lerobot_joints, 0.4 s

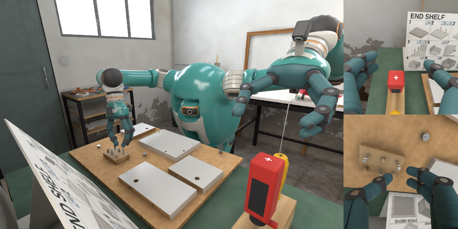R joints 116 41 -69 84 93 -82 -42, 564 23 89, 12 22 -97, -37 91 16, 23, tips 0 -23 146, 12 18 147, -12 18 147. L joints 143 117 -99 99 -84 48 -80, 585 502 297, 86 -7 -51, -8 -100 1, 80, tips 0 49 145, 12 -48 147, -12 -48 147. Torso joints 391. Base. Camera 874 567 391, -69 -64 -32, -67 74 -3
{"right_j1.pos": 115.6, "right_j2.pos": 41.4, "right_j3.pos": -69.2, "right_j4.pos": 84.4, "right_j5.pos": 92.7, "right_j6.pos": -82.0, "right_j7.pos": -42.2, "right_grip.pos": 18, "right_thumb_x.pos": 0.0, "right_thumb_y.pos": -22.6, "right_thumb_z.pos": 146.0, "right_index_x.pos": 11.5, "right_index_y.pos": 17.5, "right_index_z.pos": 147.0, "right_middle_x.pos": -11.5, "right_middle_y.pos": 17.5, "right_middle_z.pos": 147.0, "left_j1.pos": 142.7, "left_j2.pos": 117.4, "left_j3.pos": -99.0, "left_j4.pos": 99.4, "left_j5.pos": -83.7, "left_j6.pos": 47.9, "left_j7.pos": -80.2, "left_grip.pos": 63, "left_thumb_x.pos": 0.0, "left_thumb_y.pos": 49.0, "left_thumb_z.pos": 145.4, "left_index_x.pos": 11.5, "left_index_y.pos": -47.6, "left_index_z.pos": 146.8, "left_middle_x.pos": -11.5, "left_middle_y.pos": -47.6, "left_middle_z.pos": 146.8, "t1.pos": 391.1, "forward.pos": 0.0, "left.pos": 0.0, "turn_left.pos": 0.0}

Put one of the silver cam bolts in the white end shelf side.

{"right_j1.pos": 115.6, "right_j2.pos": 41.4, "right_j3.pos": -69.2, "right_j4.pos": 84.4, "right_j5.pos": 92.7, "right_j6.pos": -82.0, "right_j7.pos": -42.2, "right_grip.pos": 11, "right_thumb_x.pos": 0.0, "right_thumb_y.pos": -17.3, "right_thumb_z.pos": 145.0, "right_index_x.pos": 11.5, "right_index_y.pos": 16.0, "right_index_z.pos": 146.2, "right_middle_x.pos": -11.5, "right_middle_y.pos": 16.0, "right_middle_z.pos": 146.1, "left_j1.pos": 142.1, "left_j2.pos": 118.0, "left_j3.pos": -99.6, "left_j4.pos": 100.2, "left_j5.pos": -84.2, "left_j6.pos": 45.3, "left_j7.pos": -80.0, "left_grip.pos": 63, "left_thumb_x.pos": 0.0, "left_thumb_y.pos": 49.4, "left_thumb_z.pos": 145.3, "left_index_x.pos": 11.5, "left_index_y.pos": -47.7, "left_index_z.pos": 147.0, "left_middle_x.pos": -11.5, "left_middle_y.pos": -47.7, "left_middle_z.pos": 147.0, "t1.pos": 391.1, "forward.pos": 0.0, "left.pos": 0.0, "turn_left.pos": 0.0}
